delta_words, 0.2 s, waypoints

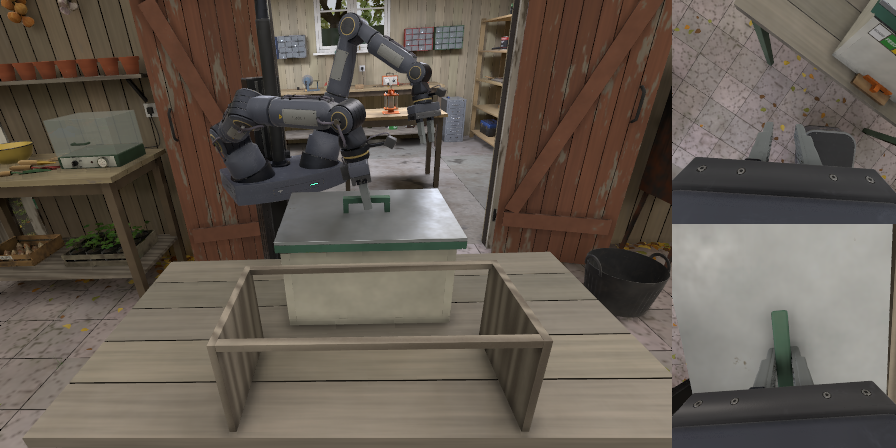R 62 356 869, 19 98 2, -3 3 -100, 18. L 309 299 1298, 12 97 -23, -88 0 -47, 28. Base. Camera 639, -2 43 90, 100 5 0

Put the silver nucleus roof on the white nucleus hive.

R down 5 tipaway 0 close 18 L right 0 tipaway 0 B500500500
